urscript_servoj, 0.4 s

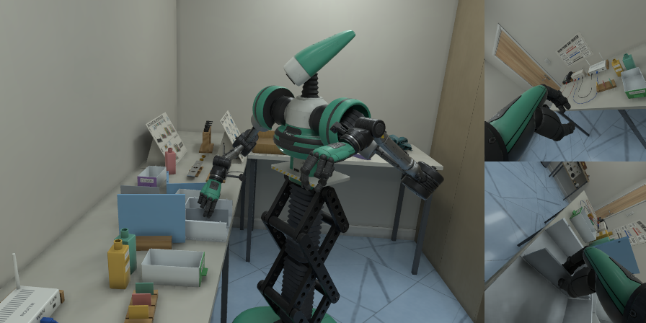R joints -7 46 -26 127 28 -52 -15, 368 -149 57, 26 -15 -95, 59 81 3, 1, tips 14 37 124, 23 53 125, 6 53 125, -10 41 60, -21 40 55. L joints -32 55 63 130 76 -69 5, 379 427 373, 34 -2 -94, -94 9 -34, 26, tips 15 -26 125, 23 -67 125, 7 -67 125, -10 -41 66, -22 -39 59. Torso joints 385. Base. Camera 1077 1110 719, -54 -79 -29, -83 56 4
servoj([-0.1213, 0.7989, -0.4472, 2.2156, 0.4813, -0.9152, -0.2574]) # right
rq_move(253) # right
set_thumb([0.014, 0.037, 0.124]) # right
set_index([0.023, 0.053, 0.125]) # right
set_middle([0.006, 0.053, 0.125]) # right
set_ring([-0.010, 0.041, 0.060]) # right
set_little([-0.021, 0.040, 0.055]) # right
servoj([-0.5659, 0.9676, 1.1037, 2.2773, 1.3283, -1.2036, 0.0795]) # left
rq_move(185) # left
set_thumb([0.015, -0.026, 0.125]) # left
set_index([0.023, -0.067, 0.125]) # left
set_middle([0.007, -0.067, 0.125]) # left
set_ring([-0.010, -0.041, 0.066]) # left
set_little([-0.022, -0.039, 0.059]) # left
set_torso([0.385])
set_base([0.000, 0.000, 0.0000])

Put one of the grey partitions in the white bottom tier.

servoj([-0.1119, 0.7945, -0.4507, 2.2107, 0.4838, -0.9196, -0.2584]) # right
set_thumb([0.015, 0.042, 0.122]) # right
set_index([0.024, 0.052, 0.125]) # right
set_middle([0.006, 0.050, 0.124]) # right
set_index([0.024, -0.067, 0.126]) # left
set_little([-0.021, -0.039, 0.059]) # left
